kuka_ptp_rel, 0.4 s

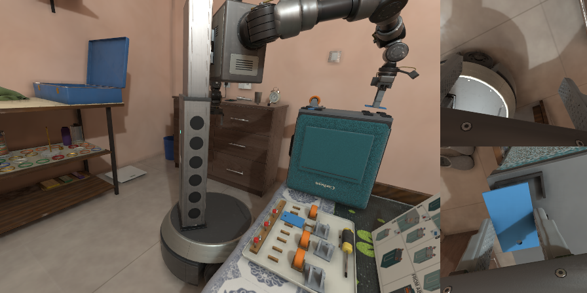R joints 108 21 -126 65 -66 31 4, 653 -272 921, 1 8 -100, -75 -66 -6, 45. L joints 58 96 -125 123 -26 -26 11, 131 525 673, 0 -1 -100, 100 4 0, 110. Torso joints 673. Base. Camera -270 -944 959, 29 91 -29, 96 -28 6

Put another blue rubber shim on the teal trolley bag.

R: PTP_REL {A1 -0.07, A2 0.16, A3 -0.03, A4 0.14, A5 0.10, A6 -0.13, A7 -0.01}
R: GRIP(35.1)
